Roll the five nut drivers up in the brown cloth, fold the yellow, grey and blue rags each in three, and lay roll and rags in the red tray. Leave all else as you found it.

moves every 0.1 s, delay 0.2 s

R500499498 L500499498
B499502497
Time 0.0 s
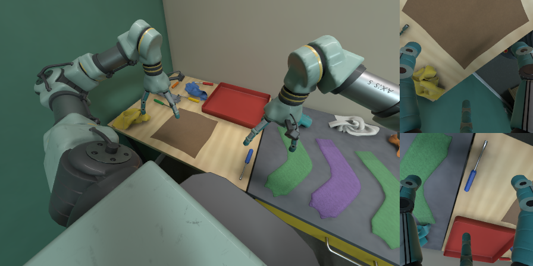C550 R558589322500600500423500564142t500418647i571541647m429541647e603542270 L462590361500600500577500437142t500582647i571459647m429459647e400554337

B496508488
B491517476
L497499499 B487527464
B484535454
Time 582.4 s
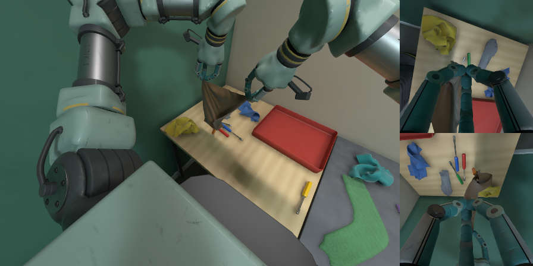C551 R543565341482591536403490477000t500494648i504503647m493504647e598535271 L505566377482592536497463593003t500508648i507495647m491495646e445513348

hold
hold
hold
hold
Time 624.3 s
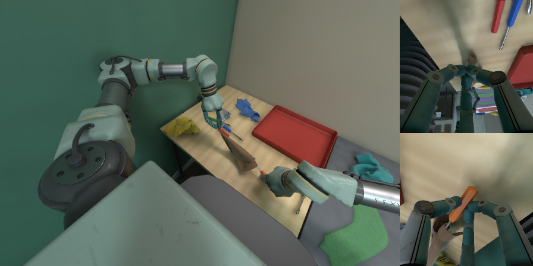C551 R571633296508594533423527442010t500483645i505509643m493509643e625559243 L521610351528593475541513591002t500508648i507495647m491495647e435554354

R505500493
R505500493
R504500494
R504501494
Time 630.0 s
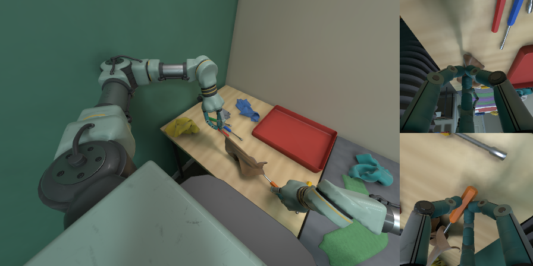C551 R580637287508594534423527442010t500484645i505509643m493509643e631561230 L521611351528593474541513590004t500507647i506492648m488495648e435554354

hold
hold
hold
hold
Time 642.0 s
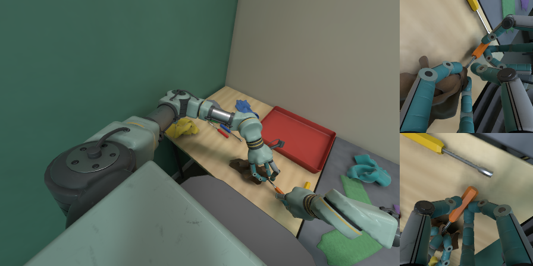C550 R583639286507594533424527441010t500484645i505510643m493509643e633562229 L569633306544574449549433444017t500516646i515493647m486492647e476581354

hold
hold
hold
hold
Li498499499
hold
hold
hold
Li499499500m501499500
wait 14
Lm502500499
Li499500499
hold
Li499500500
hold
Li498500500m501499500
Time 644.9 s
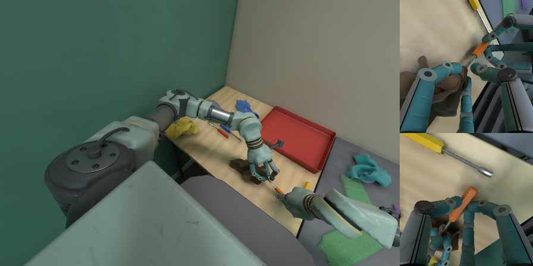C550 R583639286508594533424527441010t500484645i505510643m493509643e633562229 L568633306544574449549433444017t500517646i515492647m486492646e475581354

hold
hold
hold
hold
Lm500499500
hold
hold
Lm500500501
hold
hold
Li499499500m501500500
Li500499500
Lm501500499
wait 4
Li499500499
Lm500499500
hold
hold
Lm500499500
hold
Li499500500
hold
hold
L498499501m501500500
L497500502t500496499i496503498m505503498
L496499503t500498500i499501500m502501500
L496499503t500497499i496502498m504502498
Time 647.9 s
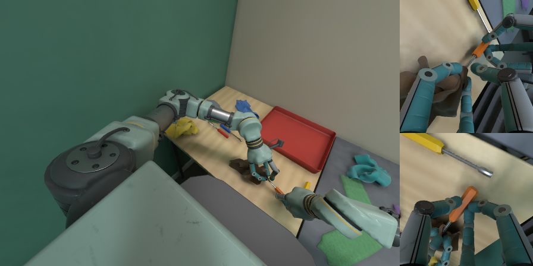C550 R583639286507594533424527441010t500484645i505510643m493509643e633562229 L568633306544574449549433444017t500517646i514492646m486492647e475581354

L496498503t500501500i500498500m500499500
L495497503i498498500
L495497504t500501501i498497501
L495497504m501498501
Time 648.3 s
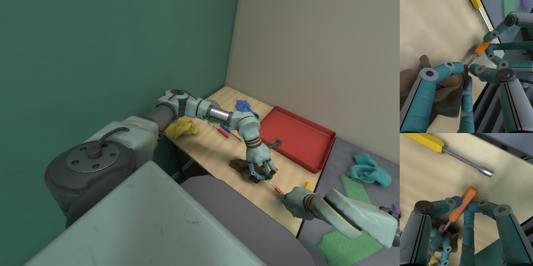C550 R583639287507594534424527441010t500484645i505510643m493509643e633562229 L567634307544574449549433444013t500514646i514495646m487494646e474580355

L496497504
L496497503i497498500
L496497503m502499500
L496497503i497498499
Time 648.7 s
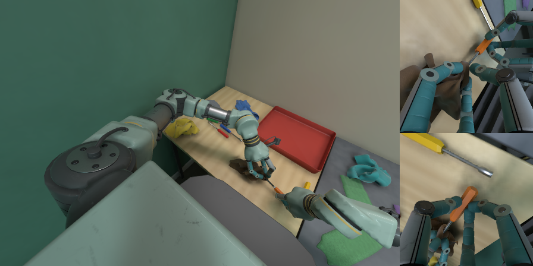C550 R583639286507594533424527441010t500484645i505509643m494510643e633562229 L566633309544574449549433444015t500515647i514493647m486492647e472580355

L496497503m502500499
L496497503
hold
hold
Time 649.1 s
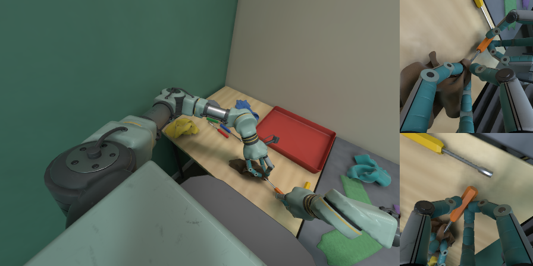C550 R583639286508594533424527441010t500484645i505509643m494510643e633562229 L565632310544574449549433444014t500515647i513492647m487492647e471579355

L499499499i499500499
hold
Lm500501500
Li500501500
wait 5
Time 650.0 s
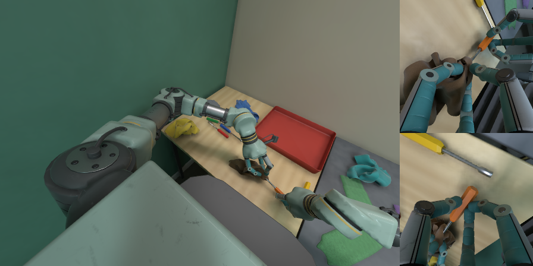C550 R583639286507594533424527441009t500484645i505509643m494510643e633562229 L564632311544574449549433444013t500515647i513493647m487493647e470579356

hold
hold
hold
hold
Li500501500
hold
hold
hold
hold
Li500499500
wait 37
L498499500t500496500i496502500m504502500
L498499501t500495500m505502500
L497498502t500495500i495503500m505502500
L497498503t500494499i494503499m506503499
L496498503t500494499i494503499m506503499
L496499502t500494499i493503499m507503499
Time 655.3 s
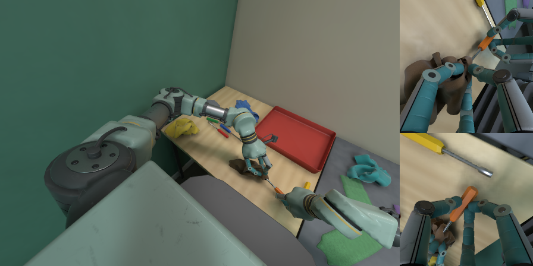C550 R583639286507594533424527441009t500484645i505509643m494510643e633562229 L564632311544574449549433444008t500511647i512494648m490494648e470579356

L497499501t500498499i493504499m507504499
Li492504498m504502498
Lt500492497i491505495m509506495
Lt500483492i481510487m520511487
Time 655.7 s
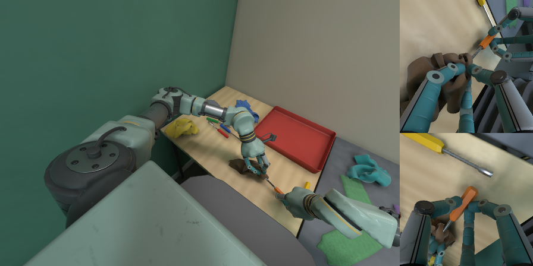C550 R583639286508594533424527441010t500484645i505509643m494510643e633562229 L563632312544574449549433444004t500510648i509495649m492495649e469579356

Lt500476486i473515478m529516478
Lt500475484i470517475m531518474
hold
Lm530518475
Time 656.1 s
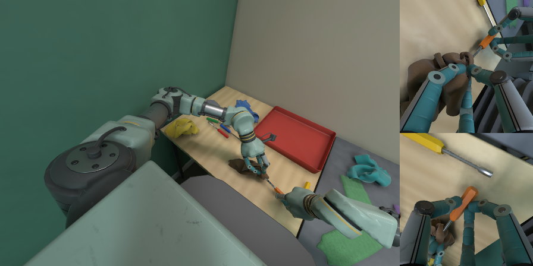C550 R583639286508594533424527441010t500484645i505509643m494510643e633562229 L563632312544574449549433444002t500509648i508496649m492495649e468579356

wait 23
L498498501
L497498502
L496497503
L496497503
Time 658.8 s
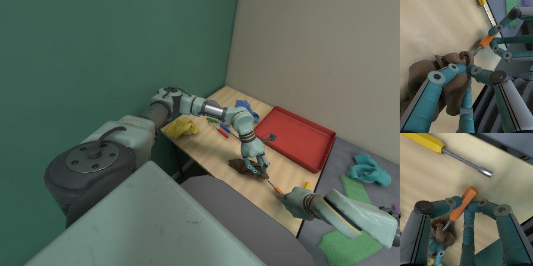C550 R583639286508594533424527441010t500484645i505509643m494509643e633562229 L563632313544574449549433444002t500509648i508496648m492495649e468579356

L496497504
L495497505
L495497505
L495497505
